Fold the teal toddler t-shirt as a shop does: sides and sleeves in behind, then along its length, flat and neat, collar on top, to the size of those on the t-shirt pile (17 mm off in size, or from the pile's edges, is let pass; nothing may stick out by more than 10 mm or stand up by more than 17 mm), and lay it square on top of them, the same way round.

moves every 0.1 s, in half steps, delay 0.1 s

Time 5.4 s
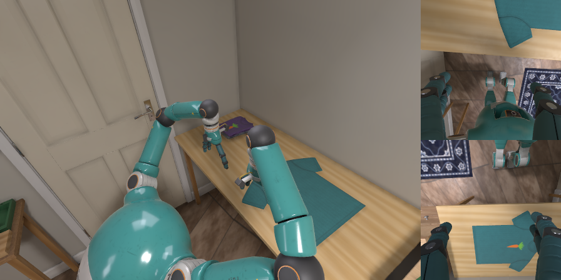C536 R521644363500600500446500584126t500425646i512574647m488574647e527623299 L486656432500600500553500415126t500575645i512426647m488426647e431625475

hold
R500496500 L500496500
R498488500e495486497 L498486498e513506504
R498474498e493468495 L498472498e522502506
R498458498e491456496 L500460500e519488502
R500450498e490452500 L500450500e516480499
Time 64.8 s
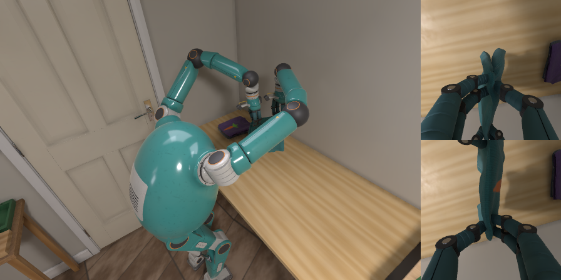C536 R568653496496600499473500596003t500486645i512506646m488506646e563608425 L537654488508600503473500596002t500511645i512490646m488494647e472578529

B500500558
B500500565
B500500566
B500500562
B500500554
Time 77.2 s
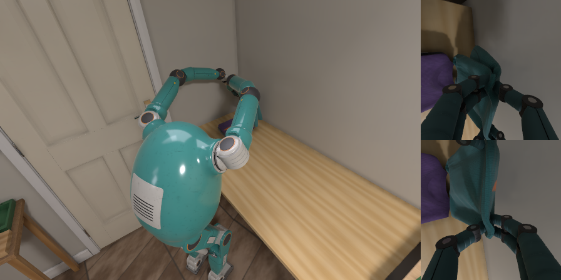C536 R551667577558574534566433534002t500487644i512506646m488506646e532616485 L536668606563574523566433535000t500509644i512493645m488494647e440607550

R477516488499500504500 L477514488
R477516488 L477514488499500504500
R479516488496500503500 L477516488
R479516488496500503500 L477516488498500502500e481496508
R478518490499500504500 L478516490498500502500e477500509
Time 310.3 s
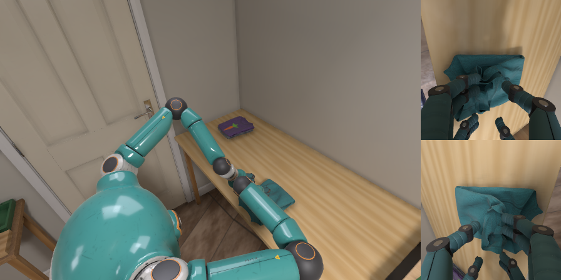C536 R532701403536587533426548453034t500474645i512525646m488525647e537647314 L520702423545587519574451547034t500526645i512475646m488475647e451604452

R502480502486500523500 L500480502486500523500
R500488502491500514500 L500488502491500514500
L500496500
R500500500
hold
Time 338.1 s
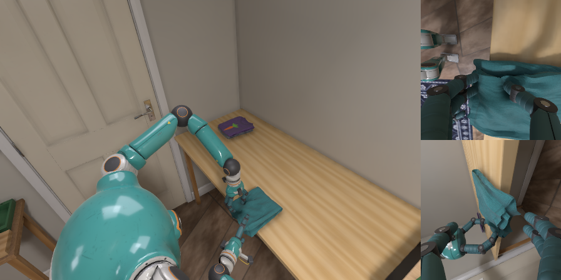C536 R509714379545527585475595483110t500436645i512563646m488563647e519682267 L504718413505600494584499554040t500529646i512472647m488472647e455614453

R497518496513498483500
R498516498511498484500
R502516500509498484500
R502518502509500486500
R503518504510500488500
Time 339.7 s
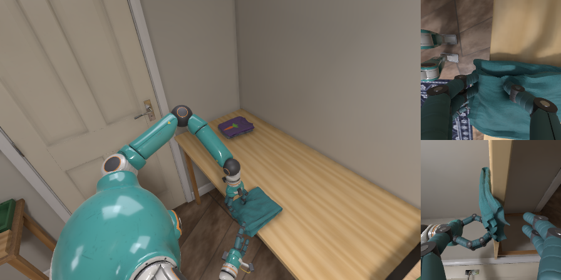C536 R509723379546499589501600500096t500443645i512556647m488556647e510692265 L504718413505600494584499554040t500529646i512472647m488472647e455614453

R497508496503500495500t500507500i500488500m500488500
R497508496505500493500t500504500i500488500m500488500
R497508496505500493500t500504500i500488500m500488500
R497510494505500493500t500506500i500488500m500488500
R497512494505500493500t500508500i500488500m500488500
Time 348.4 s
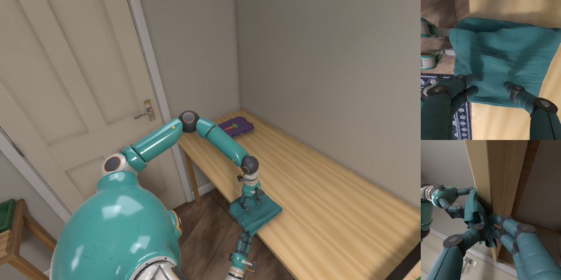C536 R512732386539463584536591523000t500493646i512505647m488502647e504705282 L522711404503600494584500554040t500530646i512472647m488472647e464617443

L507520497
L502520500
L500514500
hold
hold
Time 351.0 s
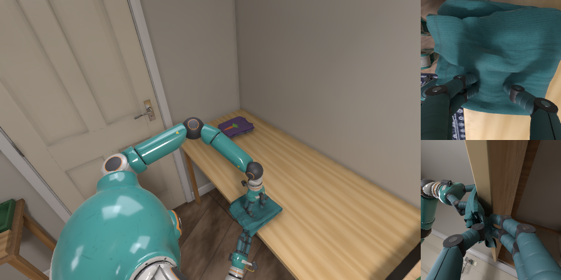C536 R512732386539463584536591523000t500493646i512505647m488502647e504705283 L526717404504600494584500554039t500528645i512471647m488473646e466623440

L507502507
L507502507t500502501i500502500m500499500
Lm500499501
Li500503500
hold
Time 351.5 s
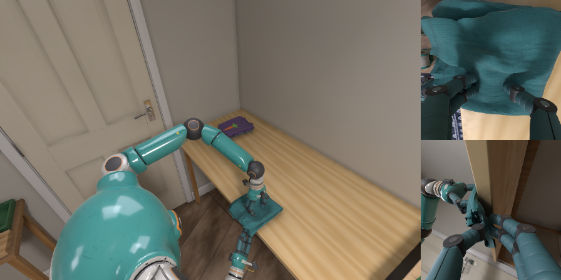C536 R512732386539463584536591523000t500493646i512505647m488502647e504705282 L527717404504600494584500554040t500529646i512471647m488472647e467623440

hold
Li500503500
L502502502
L505502503
L507504505m500501500
L507504505
L507502505
L507502505
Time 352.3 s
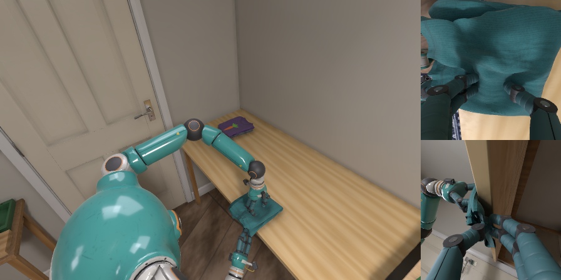C536 R512732386539463584536591523000t500493646i512505647m488502647e504705282 L528717405504600494584500554040t500529645i512472647m488472647e467624440

L507502505t500501500i500501499m500501499
L507502505
L507502505
L507502505m500501500
L507500505
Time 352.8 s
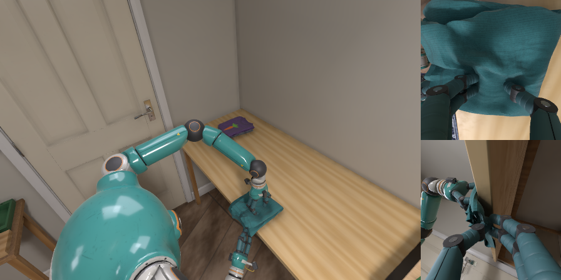C536 R512732386539463584536591523000t500493646i512505647m488502647e504705283 L530718406504600494584500554039t500529645i512473646m488472646e467625439

L507500505
hold
L502502502i500500501
hold
Li500499500
hold
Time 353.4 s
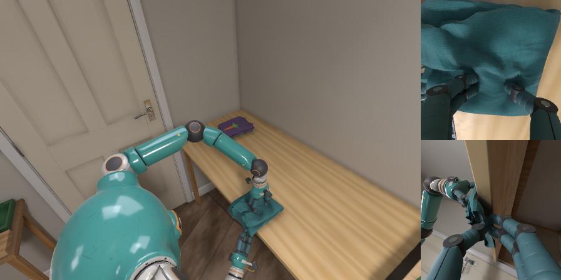C536 R512732386539463584536591523000t500493646i512505647m488502647e504705283 L531718407504600494584500554040t500529645i512472646m488472646e468626439

hold
hold
Li500500501
Lm500501501
hold
hold
Lm500501500
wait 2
Ri500482490m500482490 Lm500501499
Rt500509495i500495497m500496497 L500504500
Rt500477502i500526502m500528503 L500506500i500500499
Rt500452500i500549500m500551500 L500506500
R500502498t500451500i500547500m500550500 Lt500500501
R497502496t500464497i500533498m500533498
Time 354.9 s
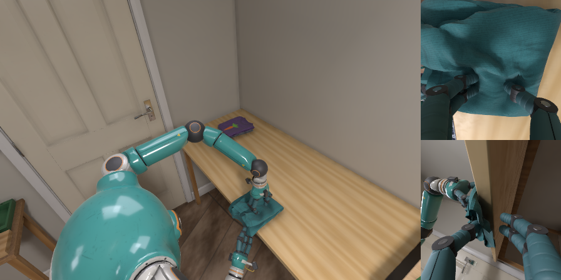C536 R512732386539463584536591523050t500465648i512534650m488532650e504705283 L531718407504600494584500554040t500529645i512472646m488472646e468626439

R495504493t500484497i500516497m500518497
R494504491t500494499 Li500500501
R496504491 L500504498
R494504491 L498504498
R494504489 L495504497t500500499
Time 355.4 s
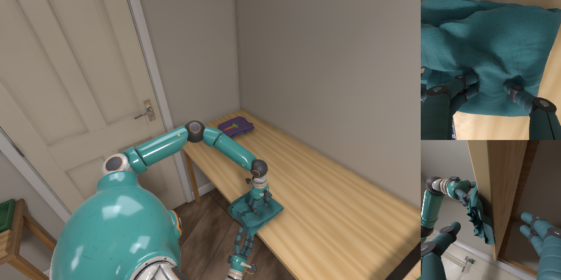C536 R511733384539463584536591523100t500441646i512558646m488558647e503705281 L530718407504600494584500554039t500529646i512473646m488472646e468626439

R493504487 L493504497
R493504485 L493504495t500500499m500499500
R491502485 L493504495i500497501m500499501
R491500485497500505500 L493504495m500498501
R489498484495500507500 L493504495i500496501
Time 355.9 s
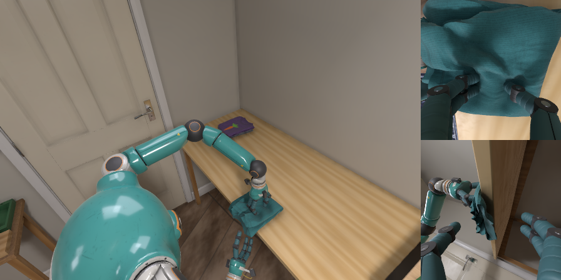C536 R509733380539464584535591522100t500440646i512558646m488558647e502705279 L529718406504600494584500554039t500530645i512474646m488473646e467625440

R488496482495500507500 L493504495
R490496482496500509500e504488481 L493504495i500496501m500498501
R493494485496500509500 L493504495i500495501
R494494489495500507500 Lm500497501
R494496491495500507500 L495504497m500498500
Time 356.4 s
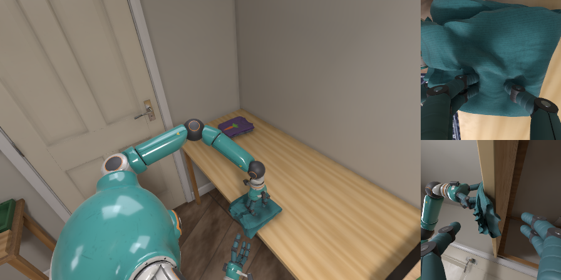C536 R506732376542471586528594518100t500440646i512558646m488558647e503702273 L528718405504600494584500554039t500529645i512473646m488473647e467624440

R497494494494500509500
R497492496494500509500 Lt500499500i500496501m500498500
R500490498496500509500 L500504500
R500490498495500507500 Li500496501
R498490498495500507500 Li500496501
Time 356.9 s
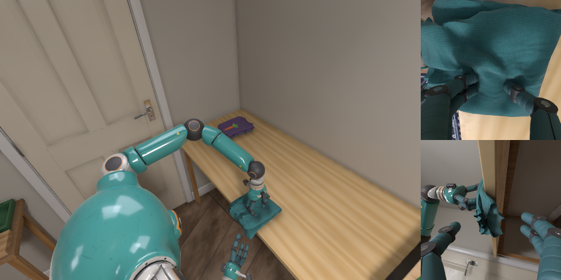C536 R506731375544479587520597513100t500440646i512558646m488558647e504700269 L528718405504600494584500554040t500529645i512472647m488472647e467624440

R500490498495500507500
R500488500495500507500
R500488500495500507500 Lt500500501
R500488498497500507500
R500488498497500507500
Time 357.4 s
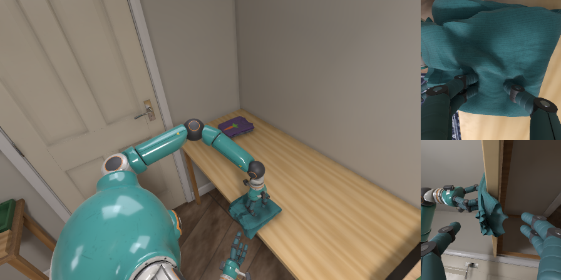C536 R505727374546487588513599508100t500440646i512558646m488558647e505696265 L528718405504600494584500554040t500529646i512472647m488472647e467624440

R500490500497500507500
R500492500497500505500
R500492500496500503500
R502492500497500505500 Lt500501499m500499500
R500492500
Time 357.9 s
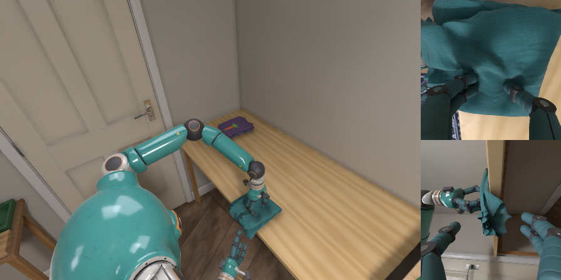C536 R505725374546492588509600505100t500440646i512558646m488558647e506695263 L528718405504600494584500554040t500529646i512472647m488472647e467624440

hold
hold
hold
R503502506 Lm500500501
R507504513
R510506518
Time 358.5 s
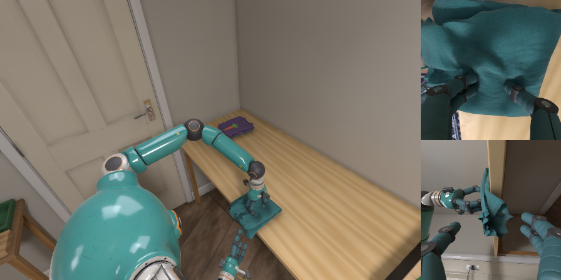C536 R506725375546492588508600505100t500440646i512558646m488558647e506695264 L528718405504600494584500554040t500529645i512472647m488472647e467624440

R512506520 Li500497500
R512506522
R513506526e510504522 Lt500500501
R516504528
R515500526 Lm500499500
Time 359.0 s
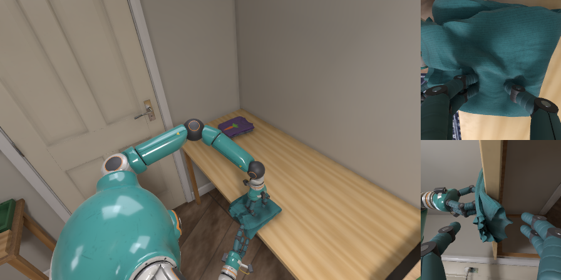C536 R509726381546492588508600505100t500440646i512558646m488558647e507696268 L528718405504600494584500554040t500529645i512472646m488472647e467624440

R514500522
R514500522 Li500497501
R512498518 Lm500499500
R509498513
R503500507
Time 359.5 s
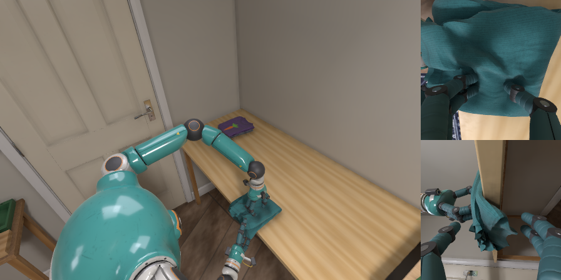C536 R513726387546492588507600505100t500440646i512558646m488558647e509697273 L528718405504600494584500554040t500529646i512472646m488472647e467624440

hold
R500500500
Lt500500499i500497501
hold
Rt500505500i500496500m500497500
Rt500513500i500488500m500488500
R500498500i500487500
R500498498t500509500i500487500m500488500
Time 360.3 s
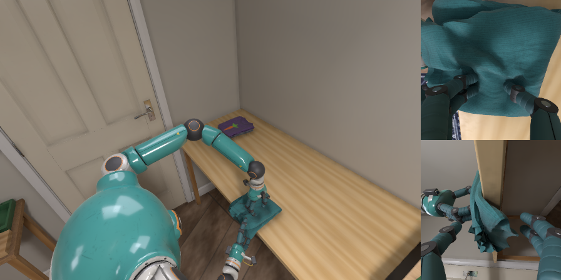C536 R513726388546492588507600505087t500448646i512551646m488552647e509697273 L528718405504600494584500554040t500529645i512472646m488472647e467624440

R500496498t500504500i500487500m500488500 Li500498502
R498496498t500503500i500488500m500488500
R498496498t500505500i500488500m500488500 Lt500500501
R500496498t500507500i500488500m500488500 Li500497501
R500494498t500509500i500488500m500488500
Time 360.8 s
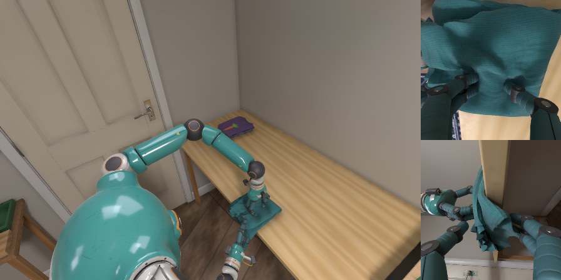C536 R512725387546492588508600505064t500455646i512535646m488536647e509697273 L528718405504600494584500554040t500529645i512472647m488472647e467624440

Rt500511500i500495500m500490500 Li500497500
R500496500t500512500i500495500m500495500
R500496500t500512500i500497500m500496500
Rt500502499m500497499
Rt500509497i500490498m500489498
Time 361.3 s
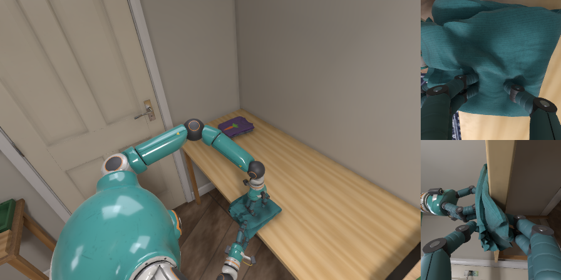C536 R512724387546492588507600505037t500470646i512524646m488525647e509696272 L528718405504600494584500554040t500529646i512472647m488472647e467624440

R500500498t500516494i500484495m500483495
Rt500520493i500482494m500482494
R500500500t500514496i500488496m500488496 Li500497500
Rt500503500i500495500m500495500 Lt500500499
Rt500498502i500500502m500500502
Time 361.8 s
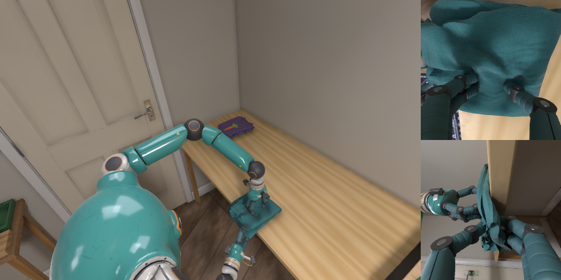C536 R512724387546492588507600505004t500487640i512508642m488508642e509696272 L528718405504600494584500554040t500529646i512472647m488472647e467624440

Rt500496502i500501502m500501502
Rt500496502i500501502m500501502
Rt500497502i500501502m500502502 Li500497501
Rt500497502i500502501
Ri500501501 Lt500501501
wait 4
Rt500499500
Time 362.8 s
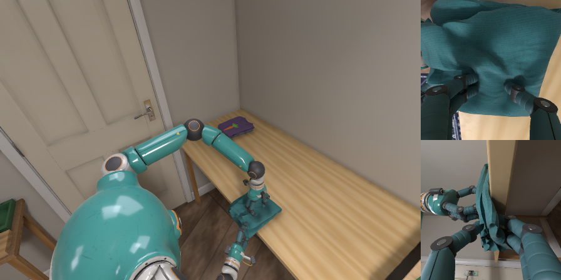C536 R512724387546492588507600505014t500479645i512511646m488510646e509696272 L528718405504600494584500554040t500530646i512472646m488472647e467624440

hold
Lt500499500i500498501
hold
hold
Rt500506499i500496499m500496499
Rt500514495i500490496m500490496
Rt500522490i500483492m500483492
Rt500522490i500483492m500483492
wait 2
Rt500520490m500484492 Lt500501500
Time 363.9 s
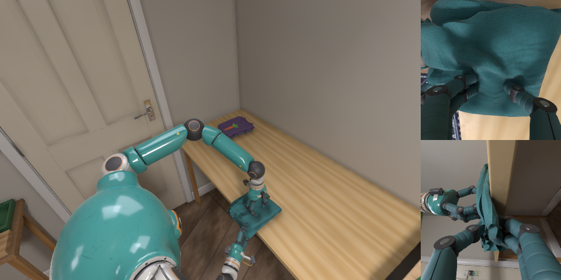C536 R512724387546492588507600505002t500487643i512506644m488506645e509696272 L528718405504600494584500554040t500529645i512472647m488472647e467624440

Ri500484492
hold
Lt500500499
hold
Li500497501
hold
hold
Lt500500501
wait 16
Lt500501500m500499500
L498496498t500510499i500487500m500490499
L498486498t500521499i500476499m500479499
L500480500t500532498i500465497m500467498
L500476500t500537496i500461495m500467498
L500474502t500532495i500478498m500483500
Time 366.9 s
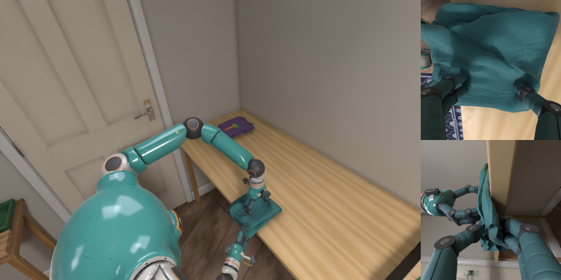C536 R512724387546492588507600505002t500487643i512506644m488505645e509696272 L527715405504600494584500554087t500552645i512447646m488449646e466622440

L500474502t500514498i500497501m500496501e496478499
L498478502498498498500t500496502i500508502
L497480505495494497500t500488504i500509502m500503501
L495480507491492498500
L494478509489490496500
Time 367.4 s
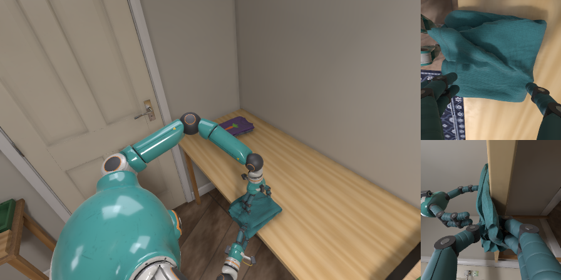C536 R512724387546492588507600505002t500487643i512506644m488506645e509696272 L527708406506599492583500556109t500565645i512439646m488439647e464617442

L489480514487488494500
L487480519487486494500t500499500
L486480521487486494500t500499500
L482478524486486492500
L479480529484486493500
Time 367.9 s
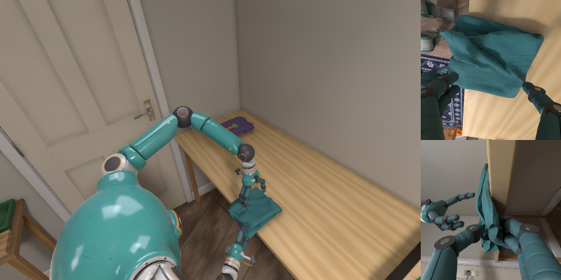C536 R512724387546492588507600505002t500487643i512506644m488506645e509696272 L524702410513597481575503566105t500561646i512440646m488439647e456614451

L477480531484486493500
L476482533484486493500
L476482533484484493500
L474484534484484493500
L476486533484484493500
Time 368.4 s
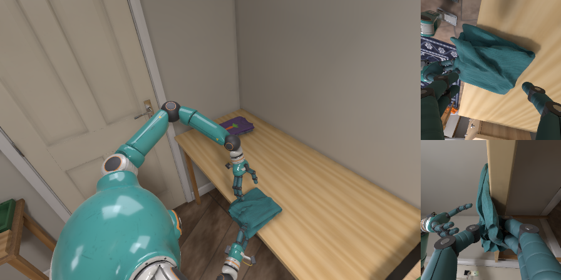C536 R512724387546492588507600505002t500487643i512506644m488506645e509696272 L518697419524592470565508575104t500561646i512440646m488440647e442613464

L476488531482484493500
L477490529482482491500
L480492522482482491500
L483496518482482491500
L486500513482482491500
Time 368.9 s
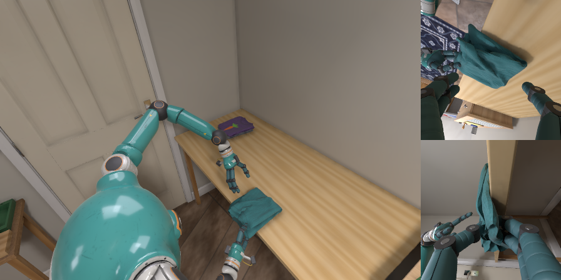C536 R512724387546492588507600505002t500487643i512506644m488506645e509696272 L512694426537584460553516583104t500561646i512440646m488440647e427615473

L487502509480482492500
L487502505480482492500
L486504503482482491500
L484504503482482491500
L484504503480480490500
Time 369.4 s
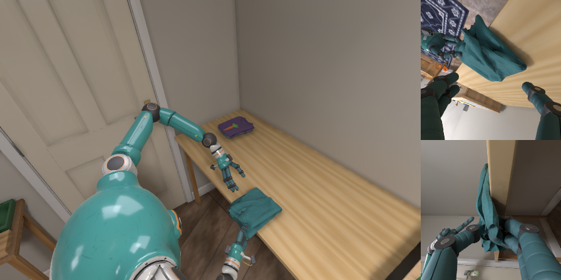C536 R512724387546492588507600505002t500487643i512506644m488506645e509696272 L508694428552571454538529588104t500561646i512440646m488440647e413620478

L484504501480480490500
L484504499480482492500
L483506497480480492500
L483506495480480490500
L482506493480482490500
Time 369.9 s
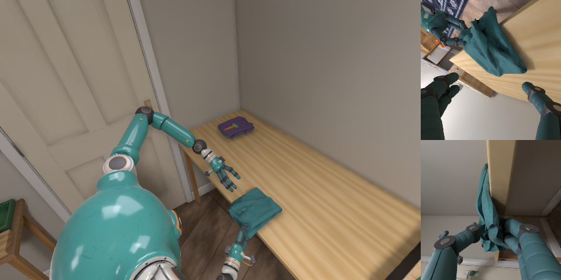C536 R512724387546492588507600505002t500487643i512506644m488506645e509696272 L504695428566558453526541587104t500561646i512440646m488440647e406623480

L482506493480480490500
L484506491480480490500
L484506489480480492500
L481508487480480492500
L481508485482480489500
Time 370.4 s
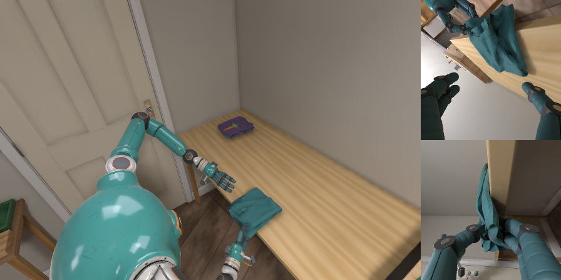C536 R512724387546492588507600505002t500487643i512506644m488506645e509696272 L500696426579543457514556582104t500561646i512440646m488440647e398631481

L478510482482482489500
L478512480480482490500
L475514478480480490500
L475514476480480492500
L475514476480482492500
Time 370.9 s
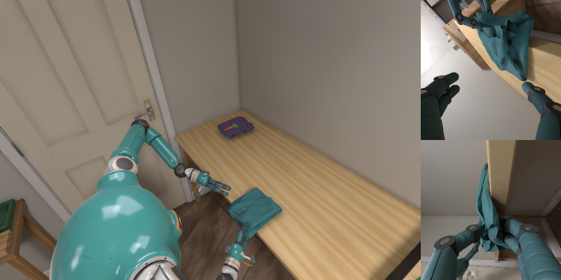C536 R512724387546492588507600505002t500487643i512506644m488506645e509696272 L494699421590528467505569572104t500561646i512440646m488440647e393641481

L477516476482482489500
L479516476482482489500
L479516478482482491500
L482516479482482491500
L484518481482482491500e509560486
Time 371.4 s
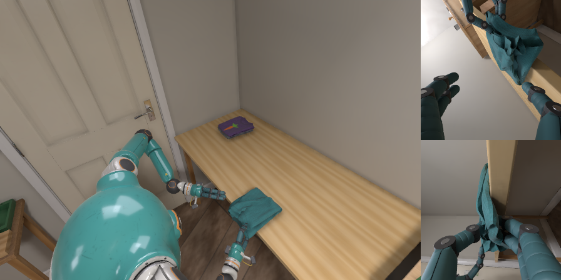C536 R512724387546492588507600505002t500487643i512506644m488506645e509696272 L488703415597515480500581559104t500561646i512440646m488440647e393655480

L486518482482482491500
L491518483482482491500
L493518487482482493500
L496518489484484493500
L498518488484484491500
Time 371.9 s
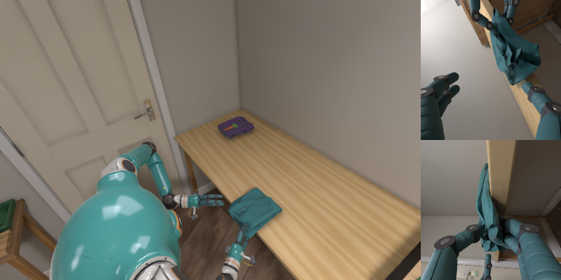C536 R512724387546492588507600505002t500487643i512506644m488506645e509697272 L485708411600505495498590544104t500561646i512440646m488440647e395672475

L498518488484484491500
L498518488484484493500
L498520490485484495500
L500520490486486492500
L500520490486486492500e508540468
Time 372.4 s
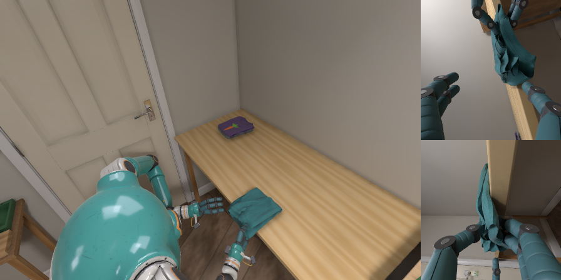C536 R512724387546492588507600505002t500487643i512506644m488506645e509697272 L484712408599498510499595530104t500561646i512440646m488440647e395687467

L500520490487486494500
L502520489487488494500
L502520491487488494500
L500518492489488494500
L500518492489488496500
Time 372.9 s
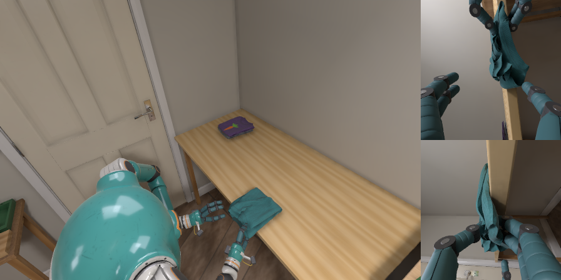C536 R512724387546492588507600505002t500487643i512506644m488506645e509696272 L485718406597494523502598518104t500561646i512440646m488440647e397697457

L503518493489490496500
L503516493491490496500
L501514494491490496500
L503514493491492496500
L503514495493492497500
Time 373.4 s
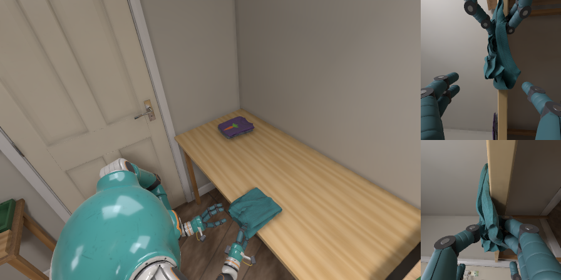C536 R512724387546492588507600505002t500487643i512506644m488506645e509696272 L485722404594492533505599509104t500561646i512440646m488440647e397705449

L503512495493494497500
L501510496493494497500
L500506498
hold
hold
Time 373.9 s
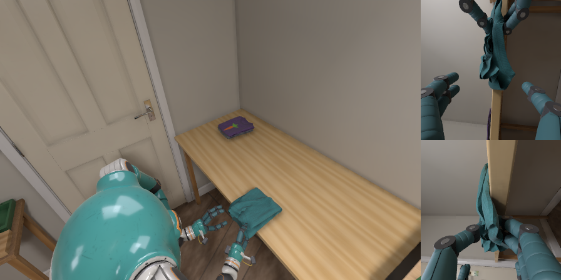C536 R512724387546492588507600505002t500487643i512506644m488506645e509696272 L486725403592491538507600505104t500561646i512440646m488440647e397708444

L502500502t500492500i500509500m500508500
L507500503t500489500i500513500m500512500
L509498502t500489500i500513500m500512500
L509498504t500493500i500513500m500512500
L509496506t500495500i500513500m500512500e511496506
L511496506t500496500i500512500m500512500
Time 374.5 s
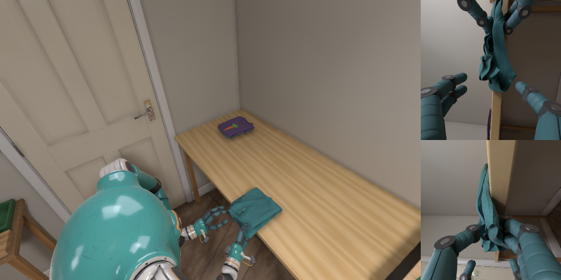C536 R512724387546492588507600505002t500487643i512506644m488506645e509696272 L487724404592492538507600505078t500550646i512455646m488454647e398708444

L513498506t500494500i500512500m500512500
L513498506t500492500i500505500m500505500
L511498506t500491500i500505500m500505500
L511498506t500489500m500504500
L514498508t500497500i500504500
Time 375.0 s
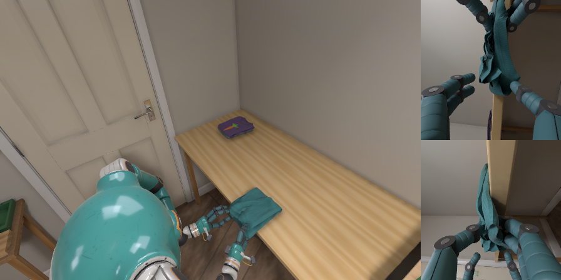C536 R512724387546492588507600505002t500487643i512506644m488506645e509696272 L491724406592491538507600505056t500540646i512467646m488466647e400707446

L514498508t500488498i500512498m500513498
L513498506t500498500i500501500m500501500
L511498506t500487497i500507498m500508498
L509498506t500501501i500494501m500495501
L509500504
